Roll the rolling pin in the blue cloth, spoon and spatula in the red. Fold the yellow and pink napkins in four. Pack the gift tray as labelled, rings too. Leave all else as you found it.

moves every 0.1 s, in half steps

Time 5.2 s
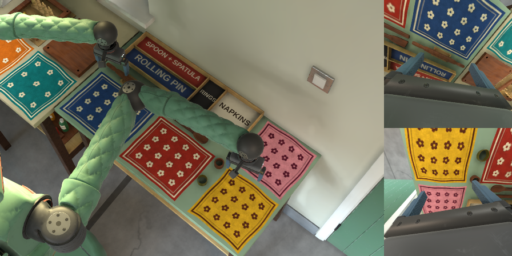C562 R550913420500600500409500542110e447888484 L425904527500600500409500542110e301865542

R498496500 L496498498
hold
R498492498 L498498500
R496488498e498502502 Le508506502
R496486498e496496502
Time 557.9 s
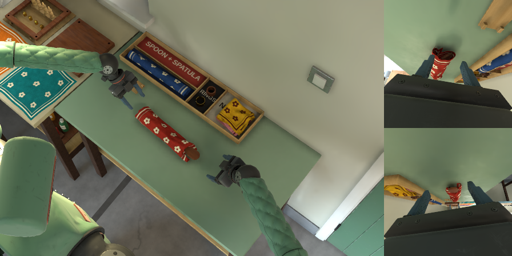C562 R527937436455574550437513424090e580853293 L445939510548583472563489577060e301855505

L460498528485502481500
L473498517487502485500
L490498505494502492500
L498496500
L500496498500500500500
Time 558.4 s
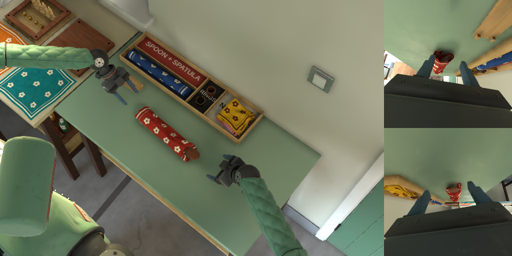C562 R527938436455574550437513424090e580853293 L440939514555576465564489576060e294855502

hold
hold
hold
R492498504494500496493
R483498509486500491487
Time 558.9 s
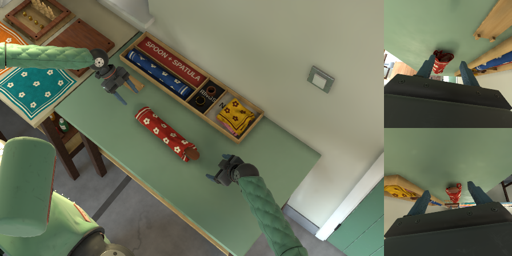C562 R525938437457576548437512423089e580853294 L440938514555576465564489576060e294855502

R471498518481500487500
R461500526477500485493
R454502532475500483500
R450502533475500481494
R448502533475500483500e493492620
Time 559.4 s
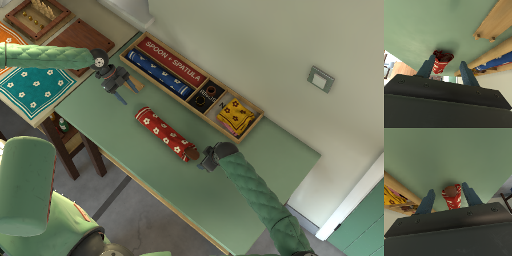C562 R514939445470591530438505421066e581851316 L440939514555576465564489576060e294855502

R454502530477500485494e490488614
R463504524479500485500
R473506519483500487497
R481510511490500493500
R488518507
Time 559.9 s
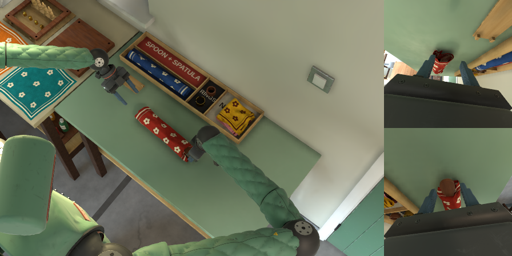C562 R506941451479597515438499421057e578849338 L440939514555576465564489576060e294855502

R492524504
R494526504500500500495
R494522504
R494516502
R498508498
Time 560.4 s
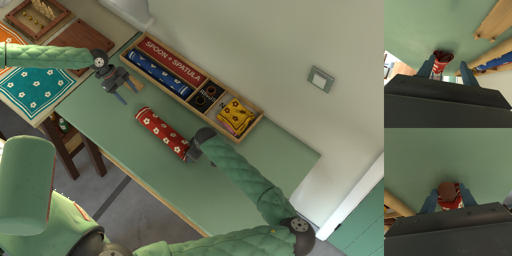C562 R504948453479597515439499421052e577853341 L440939514555576465564489576060e294855502

hold
hold
hold
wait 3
R502498496
hold
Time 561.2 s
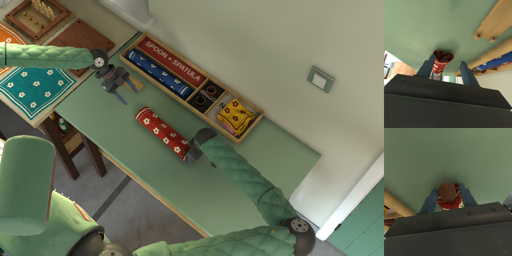C562 R505948452479597515438499421052e577853341 L440939514555576465564489576060e294855502

hold
hold
R500498498502500500492
hold
hold
hold
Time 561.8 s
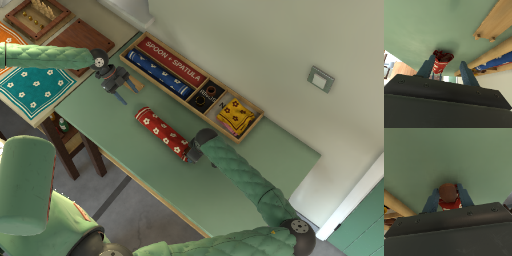C562 R505948452479596516438500421044e577853340 L440939514555576465564489576060e294855502

R500496498500500500492
hold
hold
hold
R498498496500500500490
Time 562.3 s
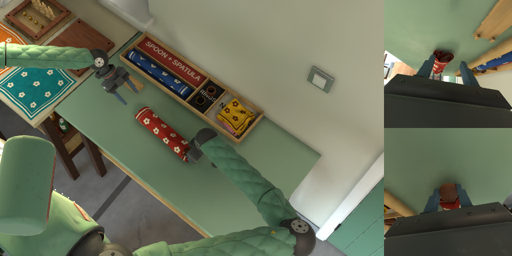C562 R505948452479597516438500421040e577853340 L440939514555576465564489576060e294855502

R498498496500500500490
R500498498500500500490
hold
hold
hold
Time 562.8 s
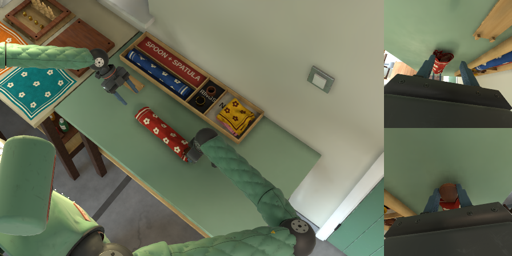C562 R505948452479597516438499421039e577853340 L440939514555576465564489576060e294855502

R500496498494500504500 L500498496
R500496498487500509500 L500498494500500502503
R502496500483500515500 L500498494
R502498500481500517500 L500498494498500502500
R504498500479500517500e488508535 L500498494
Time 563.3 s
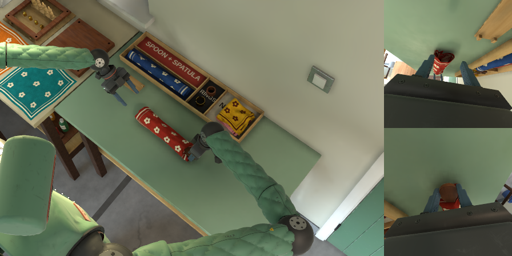C562 R505948453468595502440481423039e576854343 L440939513554576464564491577063e294855502

R504498502477500517500 L500498492500500502500
R506496504475500517500 L500498492500500502500
R506496504475500519500 L501498490500500502503
R506496504475500521500 L503498490500500504500
R506498502475502521500 L503498490
